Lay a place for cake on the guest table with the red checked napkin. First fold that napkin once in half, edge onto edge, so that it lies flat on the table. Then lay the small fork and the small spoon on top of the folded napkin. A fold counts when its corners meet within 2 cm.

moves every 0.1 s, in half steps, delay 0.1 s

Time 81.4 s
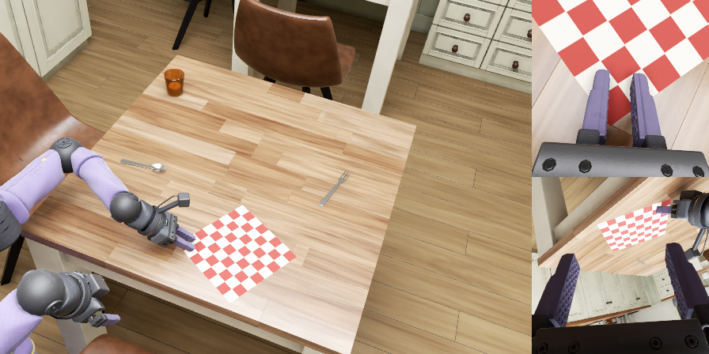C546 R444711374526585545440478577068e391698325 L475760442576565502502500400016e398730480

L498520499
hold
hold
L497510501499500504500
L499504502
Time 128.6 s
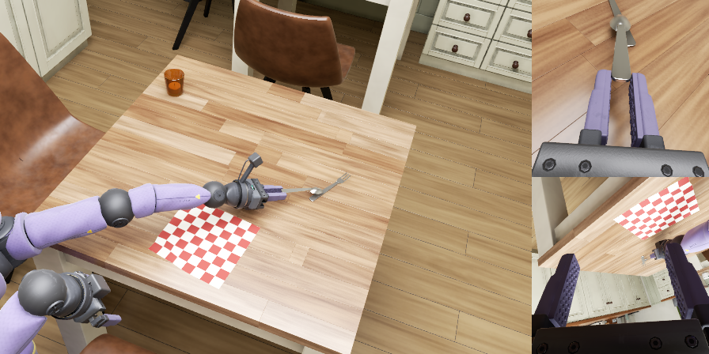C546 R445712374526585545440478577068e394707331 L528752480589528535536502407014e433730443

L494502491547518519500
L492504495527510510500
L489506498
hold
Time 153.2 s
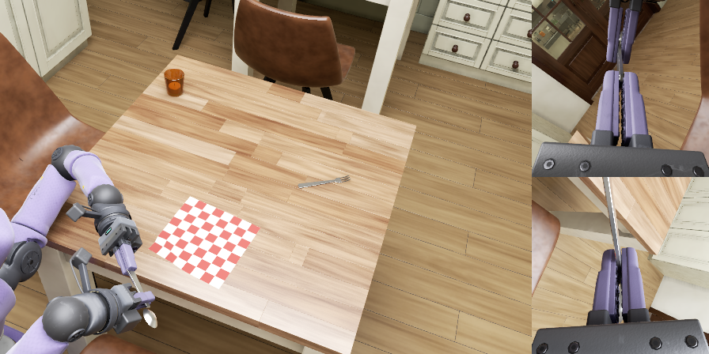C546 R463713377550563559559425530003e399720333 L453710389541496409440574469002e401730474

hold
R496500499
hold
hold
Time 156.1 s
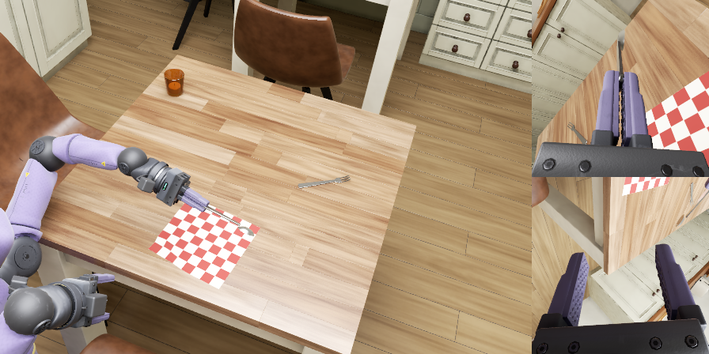C546 R446707374535573558504437577053e395715332 L485721440588519457462583459002e390725475

R478508512481470485500 L560534580515464503500
R479510510480470487503 L558534579516464501500
R479510510482470488500 L558536576516464501500
R479510510483470486503 L559540574516464501500
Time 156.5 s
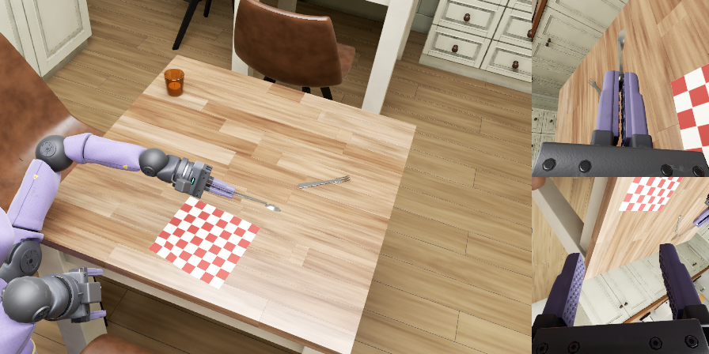C546 R442709377531578555480449584059e395715333 L499729457596524483471587460002e396719470

R479510510483472486500 L560542573516466501500
R481510511483472486503 L559542570516466501500
R481510511481472485500 L560544566516466501500
R481508511483472486503 L558546557516468501500
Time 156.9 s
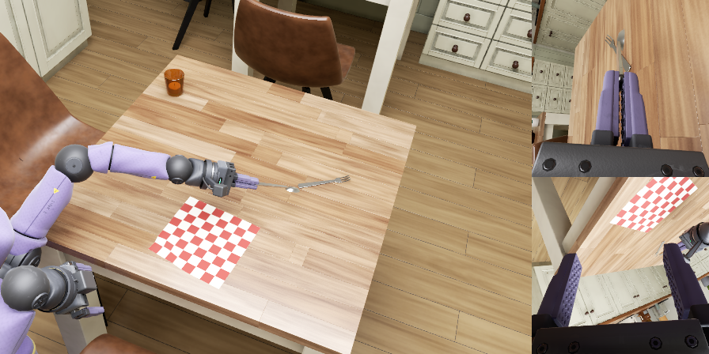C546 R438712379527582550457464583065e395715333 L513739474596526511480591464002e412716458

R485506509487478491500 L543538540512474500500
R489504505490486493500 L528528523507482500500
R492502502495492497500 L512514508
hold
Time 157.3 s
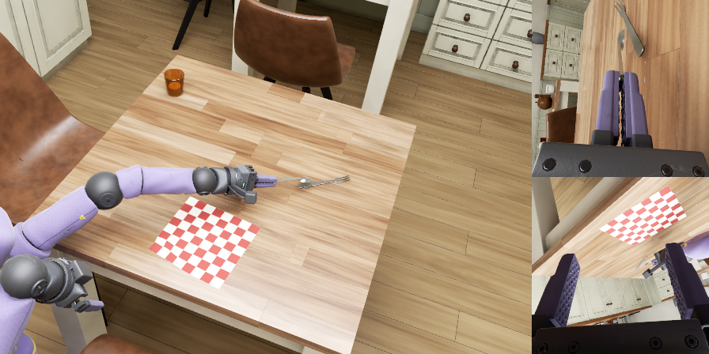C546 R436713381526585545441477577068e395714335 L523747484591525532485594469002e427726449

hold
hold
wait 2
L493498496
L492498495
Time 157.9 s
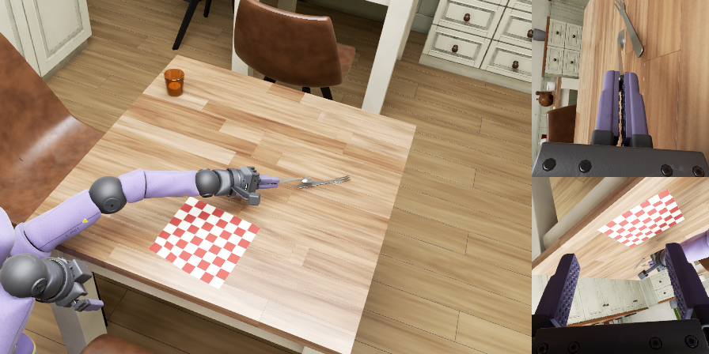C546 R436713381526585545440478577068e396714335 L524748485591525533486594469002e427728449

hold
hold
hold
L501504498
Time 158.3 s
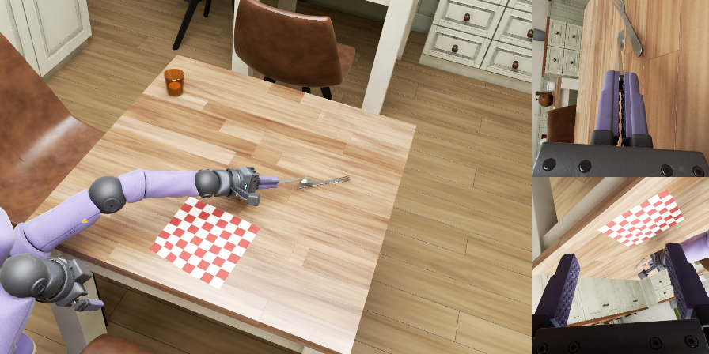C546 R436713381526585545440478577068e396714335 L524748484591525533486594469002e427727449

L506510502
L508510503
L504508508
L497508508501498498500
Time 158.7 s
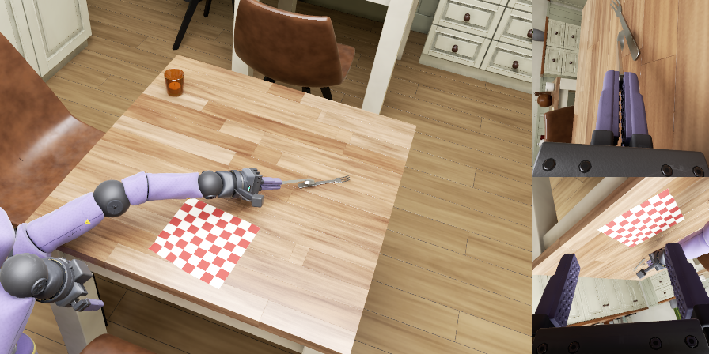C546 R436713381526585545440478577068e396714335 L526750485591525533485594469002e429733450

L492506502
L493502493500500500500
L493502493
hold
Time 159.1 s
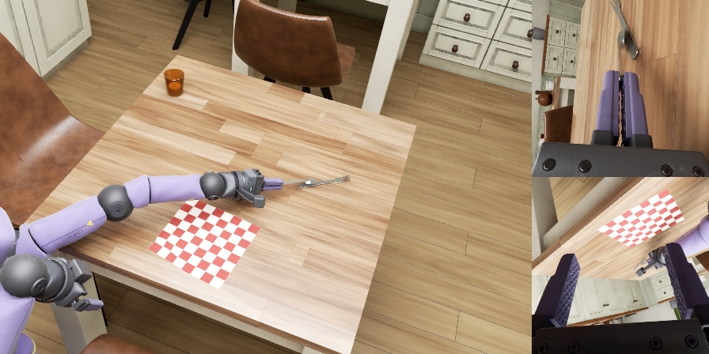C546 R436713381526585545440478577068e396714335 L527751486591525533486594469002e430736451

hold
L491498496
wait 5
L491496496
hold
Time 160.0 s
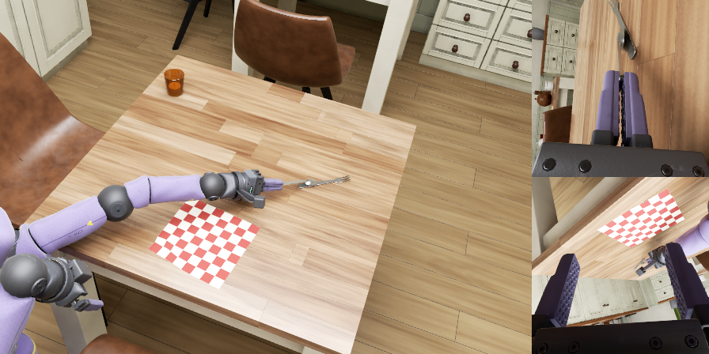C546 R436713381526585545440478577068e396714335 L527752486591525533486594469002e430736451

hold
hold
L491500496
hold
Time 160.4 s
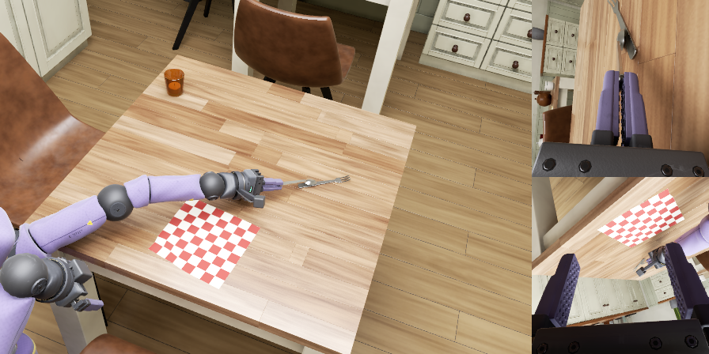C546 R436713381526585545440478577068e396714335 L527752486591525533486594469002e430736451

L492498495
hold
L491498492
L489498491
